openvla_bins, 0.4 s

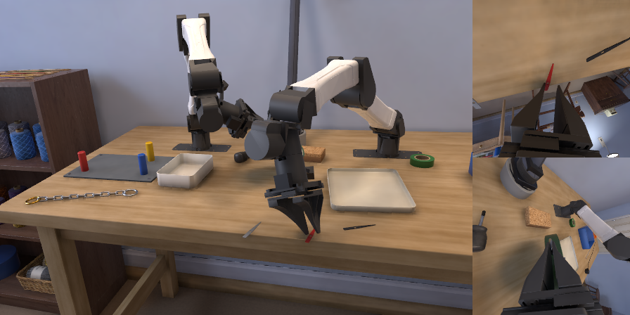R 65 -105 1080, 87 30 39, 47 -76 -45, 6. L 151 141 772, 17 98 -12, 81 -21 -54, 22. Camera 429, -6 -93 -35

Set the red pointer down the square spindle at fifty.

128 128 128 128 128 128 0 126 126 125 127 128 129 75
